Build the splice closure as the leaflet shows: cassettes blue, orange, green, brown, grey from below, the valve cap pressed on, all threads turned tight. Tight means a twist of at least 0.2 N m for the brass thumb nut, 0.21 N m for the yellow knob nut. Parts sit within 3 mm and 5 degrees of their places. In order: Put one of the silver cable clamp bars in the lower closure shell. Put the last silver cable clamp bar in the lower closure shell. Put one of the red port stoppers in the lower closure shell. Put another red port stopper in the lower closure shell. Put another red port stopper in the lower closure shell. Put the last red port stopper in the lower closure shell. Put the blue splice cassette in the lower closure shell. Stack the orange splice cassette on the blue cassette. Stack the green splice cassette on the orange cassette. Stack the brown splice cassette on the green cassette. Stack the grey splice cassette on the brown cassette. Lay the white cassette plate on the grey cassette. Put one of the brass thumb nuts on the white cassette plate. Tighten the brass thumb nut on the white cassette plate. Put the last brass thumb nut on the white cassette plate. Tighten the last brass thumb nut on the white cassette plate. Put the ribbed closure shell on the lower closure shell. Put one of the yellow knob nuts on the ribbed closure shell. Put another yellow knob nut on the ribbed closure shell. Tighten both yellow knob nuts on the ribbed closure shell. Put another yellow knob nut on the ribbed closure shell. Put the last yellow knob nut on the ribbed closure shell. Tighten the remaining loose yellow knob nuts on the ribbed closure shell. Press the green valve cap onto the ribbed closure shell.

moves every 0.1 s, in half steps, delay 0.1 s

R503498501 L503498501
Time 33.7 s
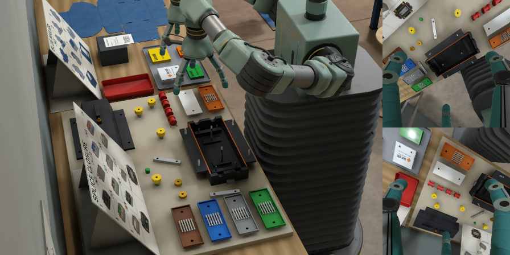C539 R486758679500600500519500402142t500418647i571541647m429541647e499714746 L499747607500600500481500598142t500582647i571459647m429459647e538706551

B498505502
B494516506
B488531511
B483543515
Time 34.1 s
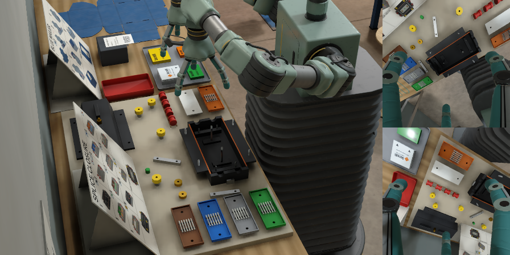C539 R488758673501600499520499402142t500418647i571541647m429541647e501714739 L503747602501600499479501598142t500582647i571459647m429459647e544706545

B480549517
B481547517
B484539514
B490525509
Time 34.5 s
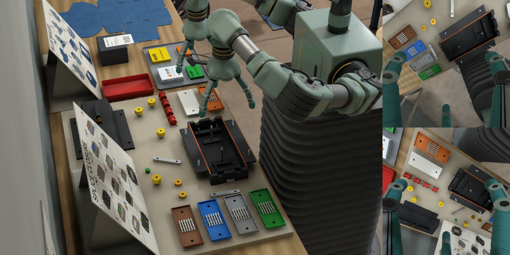C539 R502757647500600501525501403142t500418647i571541647m429541647e509714717 L520747576500600501475499597142t500582647i571459647m429459647e561705525

hold
hold
hold
hold
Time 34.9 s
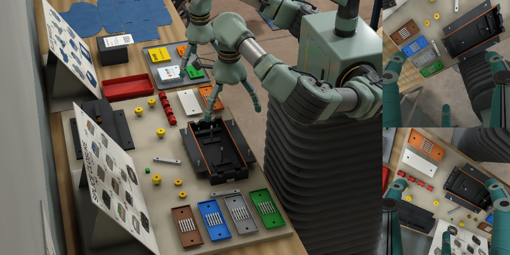C539 R501758647501600500526500403142t500418647i571541647m429541647e510714715 L519747577500600500474500597142t500582647i571459647m429459647e562705524

hold
hold
hold
R501498502
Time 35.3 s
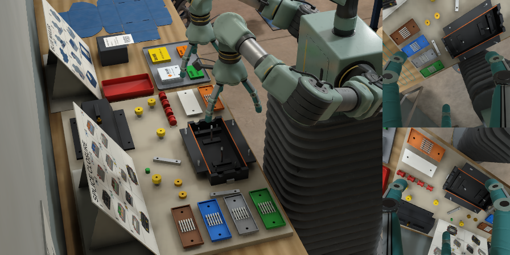C539 R503758646500600500526500403142t500418647i571541647m429541647e510714714 L521747575500600500474500597142t500582647i571459647m429459647e563706523

hold
hold
hold
hold
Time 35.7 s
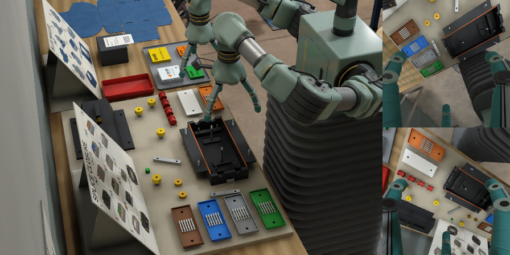C539 R502758646500600500526500403142t500418647i571541647m429541647e510714714 L520747576500600500474500597142t500582647i571459647m429459647e563706523

L486518509500506500500t500494500i495503500m505503500
L466542519500510500500t500488500i489506500m511506500
L439576531500518500500t500488500i490506500m510506500
L420596539500522500500t500491500i491505500m509505500
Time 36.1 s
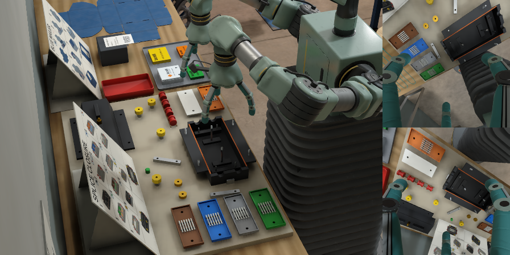C539 R502758646500600500526500403142t500418647i571541647m429541647e510714714 L515753578500600500479500598126t500571647i562464647m438464647e558709526

L411608544500526500500t500494500i491506500m510506500
L410610547501528502500t500495500i490506500m510506500
L410610547501528502500t500495500i490505500m509506500
L410610547501528502500t500494500i490505500m510506500
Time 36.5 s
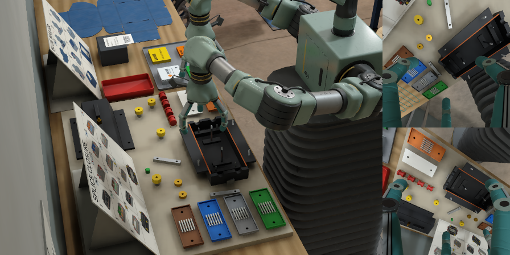C539 R502758646500600500526500403142t500418647i571541647m429541647e510714714 L500771586501600500494500600107t500565647i552470647m448470647e548717532

L410610547501528502500t500493500i490506500m510506500
L410610547501528502500t500492500i490506500m510505500
L410610547501526502500t500491500i490506500m510506500
L411606544501526504500t500491500i490506500m510506500
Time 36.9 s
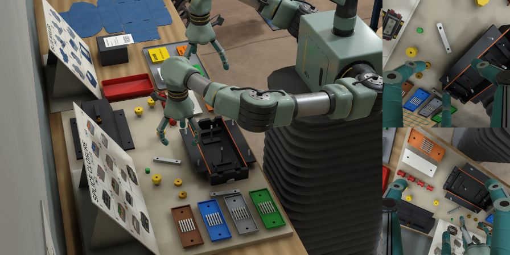C539 R502758646500600500526500403142t500418647i571541647m429541647e510714714 L481794595502600500513500599081t500555647i539477647m460477647e535732550

L426590538501522504500t500491500i489506500m511506500
L446568527499518504500t500490500i489506500m511506500
L469538516t500488500i494504500m506503500
Lt500488500i495503500m505503500
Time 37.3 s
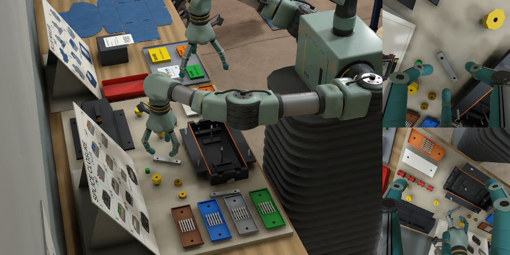C539 R502758647500600500526500403142t500418647i571541647m429541647e510714714 L470808601501600500524500597055t500542647i528484647m472484647e530742564

Lt500487500i496502500m504502500
Lt500497499i495503499m505503499
Lt500489497i484509494m516509494
Lt500497499i497502499m503502499
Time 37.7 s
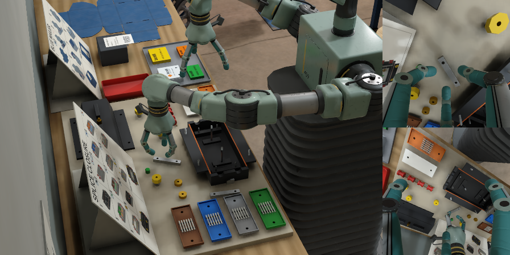C539 R502758646500600500526500403142t500418647i571541647m429541647e510714714 L469808601500600500525500597038t500532646i521488646m479488646e529742564

Lt500489497i491506496m509505496
L506494498t500500502i508496503m492495503
Lm493496502
Lt500504502i508495503
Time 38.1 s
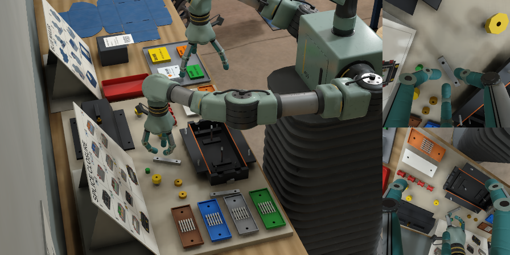C539 R502758647500600500526500403142t500418647i571541647m429541647e510714714 L469808601500600500525500597029t500525646i519490645m481489645e530742564

hold
hold
hold
L503520497
L503540495
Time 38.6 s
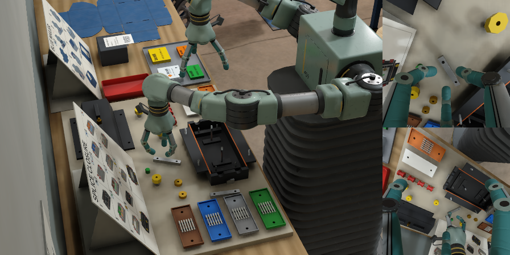C539 R502758647500600500526500403142t500418647i571541647m429541647e510714714 L469808601499600500525500597040t500528647i524486647m476486646e530742564

L503554495
L501548496502502499500t500495500i496502500m503502500
L501530497t500488500i489506500m510506500
L504514499500500500500t500488500
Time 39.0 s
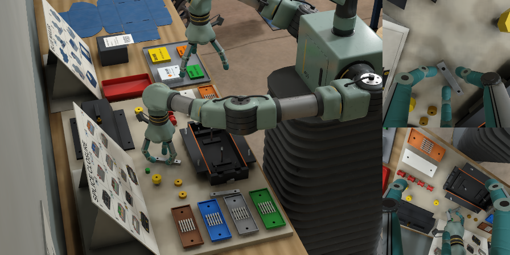C539 R502758646500600500526500403142t500418647i571541647m429541647e510714714 L469817600500600500525500597032t500523647i521488647m479488646e529748564

Lt500494500i495503500m509505500
Lt500499500i496503500m504503500
L504496499t500496499i496503498m502502499
Lt500492496i491506495m505504496
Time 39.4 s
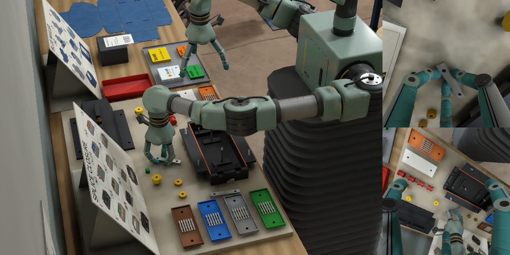C539 R502758646500600500526500403142t500418647i571541647m429541647e510714714 L469818600500600500525500597019t500518647i515491647m486491647e529748564

Lt500488495i488508493m510507494
Lt500488494i490508494m509507494
Li495508496m506508496
Lt500489495i495507496m505506496
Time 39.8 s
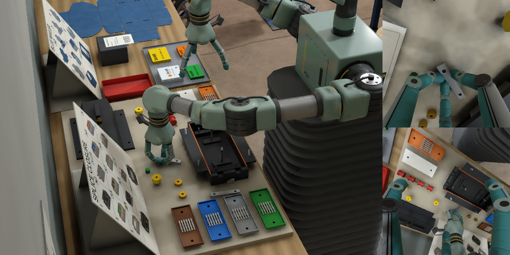C539 R502758647500600500526500403142t500418647i571541647m429541647e510714714 L469818600500600500525500597010t500517647i507492644m492492643e529748564

Lm504506497
hold
L504488499
L506474498
L511448496500494500500e503478491
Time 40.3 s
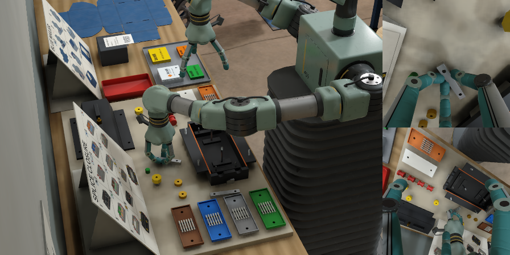C539 R502758647500600500526500403142t500418647i571541647m429541647e510714714 L469817600500600500525500597010t500517647i507492644m492492643e529748564

L522426491500488500500e507468475
L545408484500478500500e516452449
L570406474500472500500i497508497
L599432467502468499500
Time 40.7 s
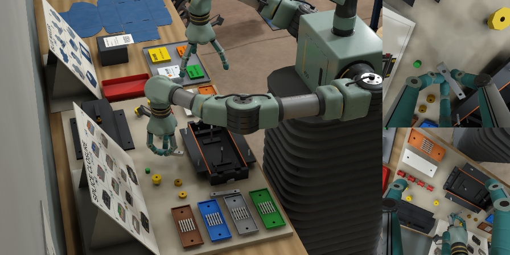C539 R502758647500600500526500403142t500418647i571541647m429541647e510714714 L474804599500600500516500599010t500517647i507492644m492492643e532739555

L618462462501466497500
L629488456501466497500
L631498456499468498500
L629512456499468498500
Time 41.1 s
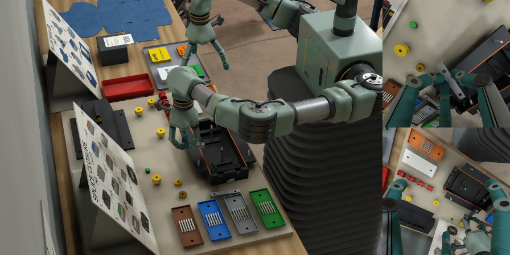C539 R502758646500600500526500403142t500418647i571541647m429541647e510714714 L494797592499600500496500600010t500517647i507492644m492492643e541737536

L622526460499468498500
L596536471501472497500m503507498
L567538479501480497500
L536526489
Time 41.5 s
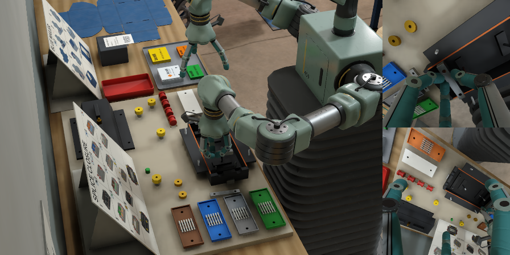C539 R502758646500600500526500403142t500418647i571541647m429541647e510714714 L513802585499600500478500597010t500517647i507492644m492492644e549742524

L518512497499496498500
hold
hold
hold
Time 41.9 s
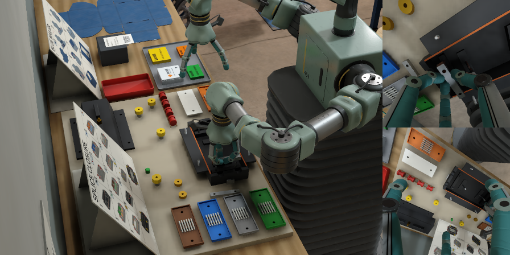C539 R502758646500600500526500403142t500418647i571541647m429541647e510714714 L516805584500600500475500597010t500517647i507492644m492492644e550743523

hold
Li497509497m503507497
L500498500
hold
Li495506496m505506496
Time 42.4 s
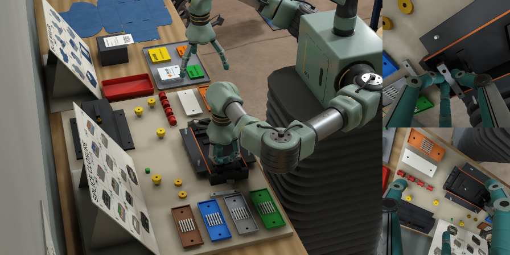C539 R502758646500600500526500403142t500418647i571541647m429541647e510714714 L516805584500600500475500597010t500517647i507492644m492492644e550743523

hold
hold
L502508499499500498500
L501516497501500496500
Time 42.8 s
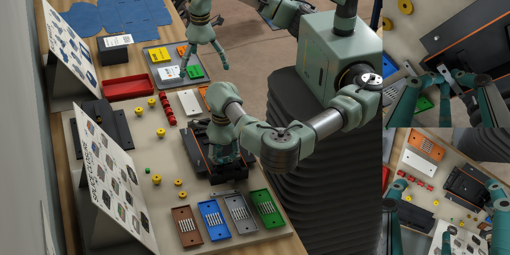C539 R502758646500600500526500403142t500418647i571541647m429541647e510714714 L516805584500600500475500597010t500517647i506492644m492492644e550743523

L501524497
L501526497
L502528499499498498500
L504528499e500528500
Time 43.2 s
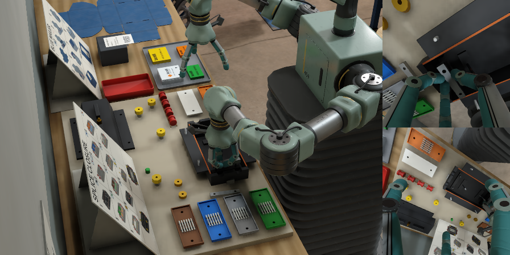C539 R502758646500600500526500403142t500418647i571541647m429541647e510714714 L516810584503600501475500597009t500517647i506492643m492492644e550746523

L504518499
L504508499t500491496i497505498m503504498
Lt500497499i499502499m501501499
Lt500501500i501500500m499500500
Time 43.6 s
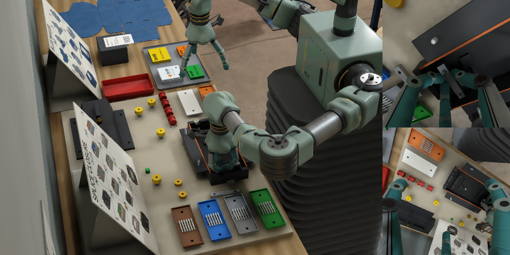C539 R502758646500600500526500403142t500418647i571541647m429541647e510714714 L516813584503600500474501597010t500517647i506492644m492492644e549749523

Lt500502500i502499500m498499500
L502498499t500503500i503498500m497499500
Lt500504499i504498500m496498500
Lt500505499i510496502m492497502
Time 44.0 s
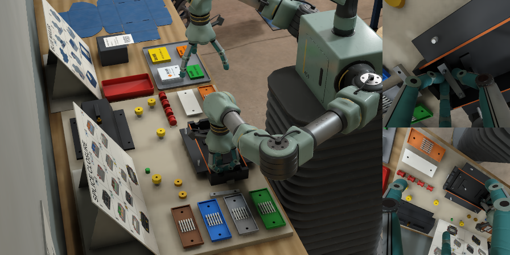C539 R502758646500600500526500403142t500418647i571541647m429541647e510714714 L516813584503600500474501597014t500521647i508492643m490491643e549749523

Lt500503499i514495503m492498502
Lt500501500i515495504m493498503
Lt500499500i513495503m494499502
L501496497i510495503m497499501
